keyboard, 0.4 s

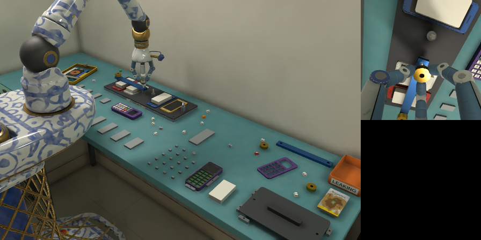R -150 632 1408, 1 100 0, -80 0 -61, 25, tips 0 -19 147, 19 12 147, -17 11 146. Base. Camera 1516, 1 51 86, 100 -2 0

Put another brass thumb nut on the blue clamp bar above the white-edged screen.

> d2 f10 x16 thumb 1 1 -1 index -5 -3 -2 middle 3 -1 -2
